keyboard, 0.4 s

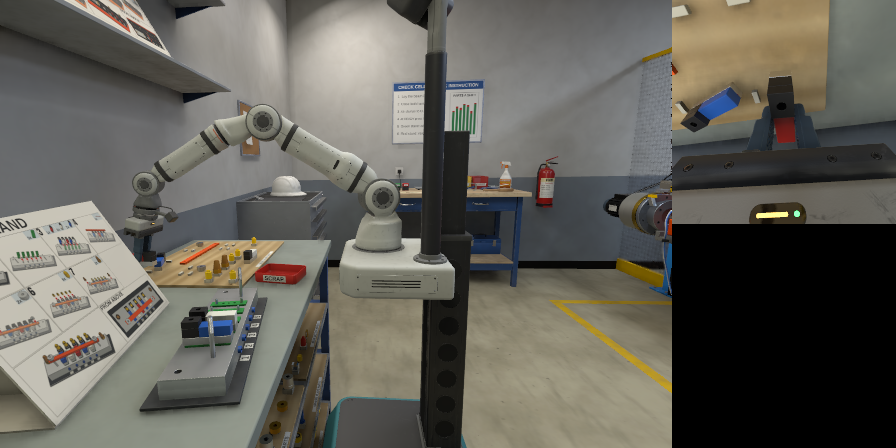R -587 271 1027, -23 97 3, -14 0 -99, 22. Base. Camera 347, 0 18 98, 100 2 0

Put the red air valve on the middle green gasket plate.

> d9 r12 s9 e4 x12
